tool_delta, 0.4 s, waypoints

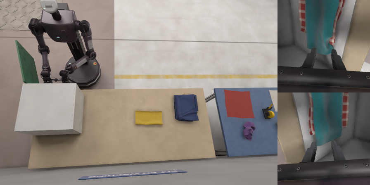R -735 1747 582, 4 74 -67, 5 -67 -74, 37. L -564 1747 589, 4 74 -67, -4 67 74, 38. Base. Camera 2686, 10 94 33, 99 -10 0

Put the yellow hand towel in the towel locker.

R500470462504502500504 L499533461495501500504
